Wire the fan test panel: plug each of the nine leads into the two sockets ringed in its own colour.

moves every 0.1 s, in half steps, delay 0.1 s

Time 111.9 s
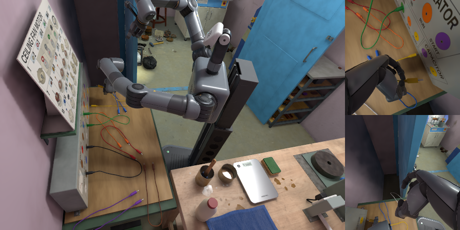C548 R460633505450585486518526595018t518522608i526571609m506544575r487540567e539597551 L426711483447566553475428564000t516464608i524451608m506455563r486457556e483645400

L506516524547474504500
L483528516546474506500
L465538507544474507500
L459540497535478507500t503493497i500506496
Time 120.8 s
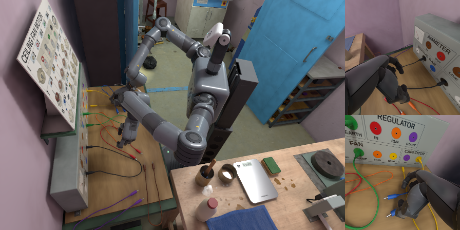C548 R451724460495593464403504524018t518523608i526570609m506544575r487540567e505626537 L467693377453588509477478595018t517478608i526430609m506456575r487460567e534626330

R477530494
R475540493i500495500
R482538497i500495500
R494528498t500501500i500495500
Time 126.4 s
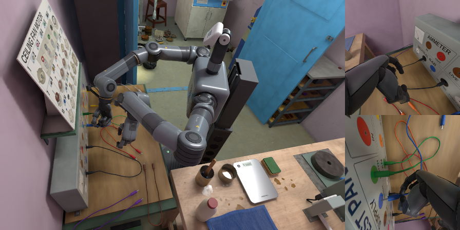C548 R434700395467542415531589532000t517534608i524550609m506545563r486543557e494645496 L466693377453588509477478595018t517478608i526430609m506456575r487460567e534626330

hold
R498494501
R499490502
R498486501
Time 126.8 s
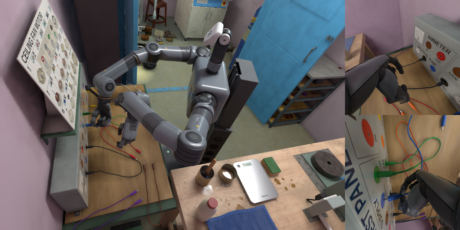C548 R433699395467542415531589532000t517535608i524550609m506545564r486543557e494644496 L466693377453588509477478595018t517478608i526430609m506456575r487460567e534626330

R496484501
R496486501i499494496
Rt502507497i500493496
Rt502508497i499492495
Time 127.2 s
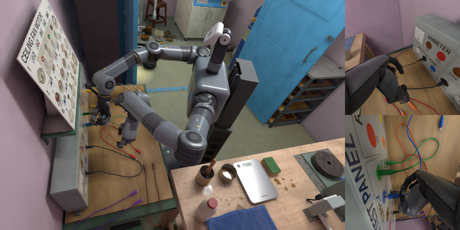C548 R433696395467542415531590532000t516535608i524550609m506545564r486543557e494643496 L467693377453588509477478595018t517478608i526430609m506456575r487460567e534626330

Rt502509496
Rt502510496i499490494
R490500499t502510495i499490493
R478500496
R470500494
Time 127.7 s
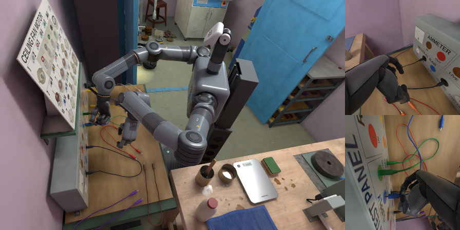C548 R432696395467542415531589532000t516535607i524550609m506545564r486543557e495644494 L467693377453588509477478595018t517478608i526430609m506456575r487460567e534626330

R469500494m500500499
R468498496500502500500
R474500495
R474498497
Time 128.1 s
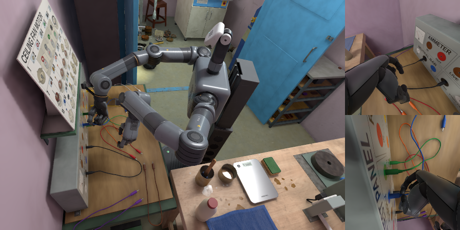C548 R430696394468543415532589533000t515537606i524552608m506545563r486543557e495646490 L468693377453588509477478595018t517478608i526430609m506456575r487460567e534626330

hold
R482500499
R493500502
R499500502
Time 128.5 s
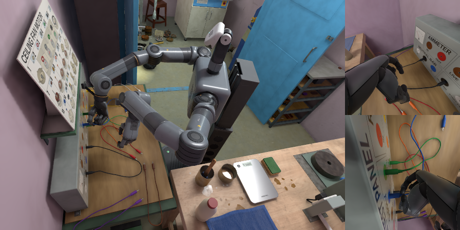C548 R430696394467542415532589532000t515537606i524551608m506545563r486543557e495645491 L467693377453588509477478595018t517478608i526430609m506456575r487460567e534626330

hold
hold
hold
hold
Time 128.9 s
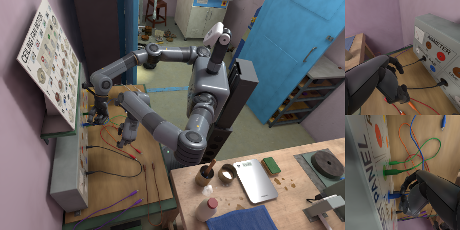C548 R430696395467542415532589532000t515536607i524551609m506545563r486543557e495645492 L467693377453588509477478595018t517478608i526430609m506456575r487460567e534626330

R499500502t503506497i499492495m500500502r500500501
R503500503t502498500i500504499m500499506r500499505
R505500503t502489501i502516500m500499508r500500507
R509498505t502488500i502519500m500500506r500498508
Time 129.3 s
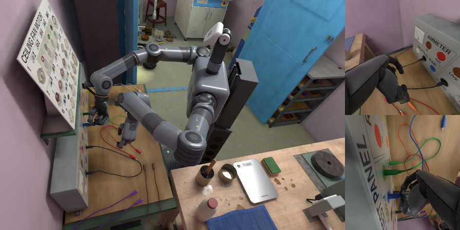C548 R431696395467542415532589532001t517533607i525556608m506544568r487542561e495644493 L466693377453588509477478595018t517478608i526430609m506456575r487460567e534626330

R519496513t500489501m500501508r500498506
R529492524t500494500m500500507
R538484535508496500500t500498500m500500506
R544480543519492499500
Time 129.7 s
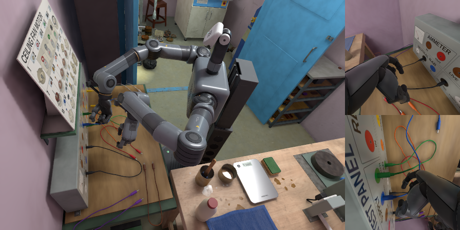C548 R436695400468544416531589534018t517522608i526570608m506544577r487540567e494640501 L466693377453588509477478595018t517478608i526430609m506456575r487460567e534626330

R543480563531488500500m500500499
R537488585543484501500m500500498e512436526
R515502597547484502500m500500498e512444516
R490516599549484503500
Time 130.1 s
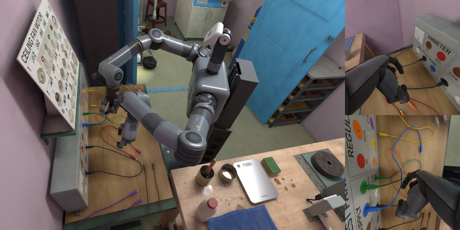C548 R444693417475565429525576560018t517523607i526571608m506544576r487540567e496628507 L467693377453588509477478595018t517478608i526430609m506456575r487460567e534626330

R468530595547484504500m500500499
R456538588544484507500
R447544581541484509500
R444546578539484510500
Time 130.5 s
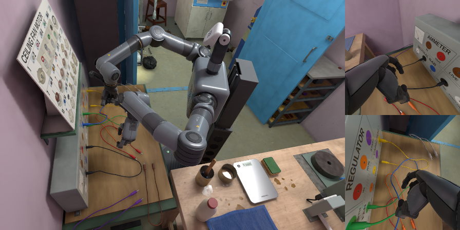C548 R435702437478584450513554583018t517523607i526571608m506544575r487540567e496627505 L466693377453588509477478595018t517478608i526430609m506456575r487460567e534626330

R443552574540484513500
R442558569541484515500
R447564560543482518500
R451566551544480520500
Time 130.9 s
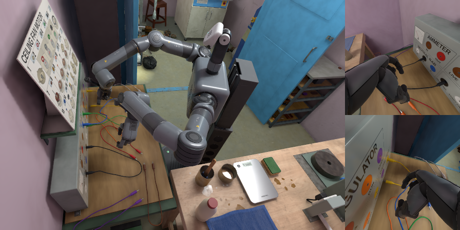C548 R423714453474593473497527596018t517523607i526571608m506544575r487540567e495632498 L467693377453588509477478595018t517478608i526430609m506456575r487460567e534626330

R467558532540482521500
R484544514531486516500
R495524505516492510500
hold
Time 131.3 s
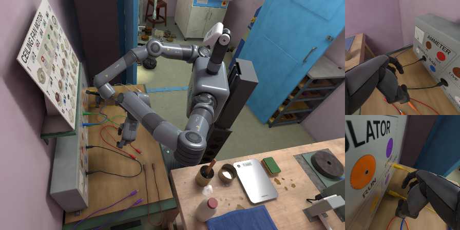C548 R417724458465593490485504599018t517523607i526571608m506544575r487540567e496638491 L466693377453588509477478595018t517478608i526430609m506456575r487460567e534626330

hold
hold
R495520509502506501500t500503500i500498500
R489540518502512501500t500505500i500496500
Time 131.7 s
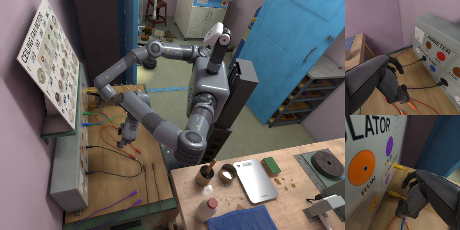C548 R417725459464593492486504599017t517523607i526570608m506544575r487540567e496640490 L467693377453588509477478595018t517478608i526430609m506456575r487460567e534626330

R490542516500512500500i500496500
R493534511498508499500i500496500
R498524506i500496500
R502516501500502500500t500501500i500496500
